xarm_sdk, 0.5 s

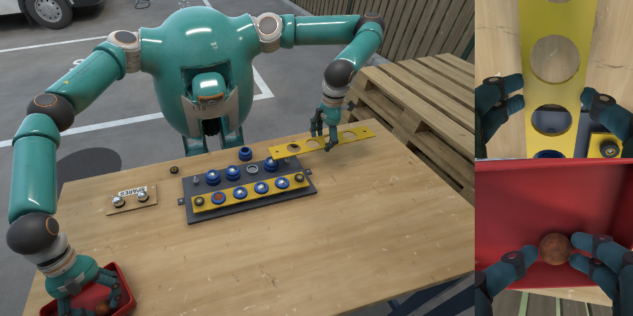R 674 -357 879, 28 13 -95, -44 90 0, 31, tips 0 -24 144, 12 25 146, -12 23 146. L 367 320 937, -2 1 -100, 100 0 -2, 52, tips 0 34 145, 12 -35 146, -12 -35 146. Base. Camera 924 -73 1493, -70 14 -70, 24 97 -5
right.set_servo_cartesian([674.5, -356.7, 879.4, -180.0, 17.9, -154.2])
right.set_gripper_position(206)
right.move_thumb(0.0, -24.0, 144.4)
right.move_index(11.5, 24.6, 146.1)
right.move_middle(-11.5, 22.7, 146.0)
left.set_servo_cartesian([366.5, 319.9, 937.2, -178.7, -0.4, 89.8])
left.set_gripper_position(348)
left.move_thumb(0.0, 33.7, 145.0)
left.move_index(11.5, -35.1, 146.4)
left.move_middle(-11.5, -35.0, 146.4)
base.move(0.0, 0.0, 0.0)

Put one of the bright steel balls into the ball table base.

right.set_servo_cartesian([671.4, -356.2, 914.7, -180.0, 17.9, -154.2])
right.set_gripper_position(278)
right.move_thumb(0.0, -29.5, 144.8)
right.move_index(11.5, 29.0, 146.1)
right.move_middle(-11.5, 28.8, 147.0)
left.set_servo_cartesian([366.5, 319.8, 937.8, -178.7, -0.4, 89.8])
left.set_gripper_position(246)
left.move_thumb(0.0, 6.5, 136.9)
left.move_index(11.5, -12.3, 140.5)
left.move_middle(-11.5, -11.1, 140.4)
base.move(0.1, 0.0, 0.0)
